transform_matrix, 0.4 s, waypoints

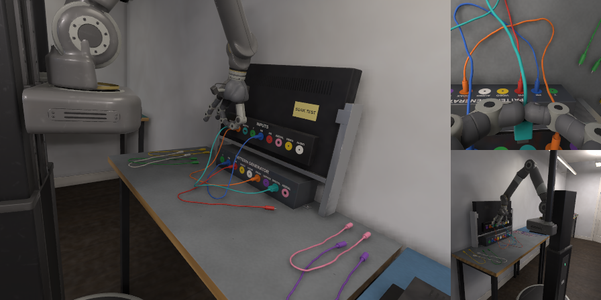R 501 166 217, 2 15 -99, -24 96 14, 0, tips 0 -13 158, 30 103 173, 0 7 161, -30 107 171. Base. Camera 93 -637 391, 43 85 -28, 90 -42 11
matrix: -0.971 -0.239 0.021 0.501 -0.233 0.960 0.152 0.166 -0.057 0.143 -0.988 0.217; gripper: 0.000; thumb: 0.000 -0.013 0.158; index: 0.030 0.103 0.173; middle: 0.000 0.007 0.161; ring: -0.030 0.107 0.171
base: 0.000 0.000 0.000

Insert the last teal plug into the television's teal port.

matrix: -0.971 -0.237 0.013 0.530 -0.232 0.959 0.162 0.190 -0.051 0.154 -0.987 0.194; thumb: 0.000 0.005 0.146; index: 0.030 0.101 0.173; middle: 0.000 -0.022 0.139; ring: -0.030 0.099 0.174
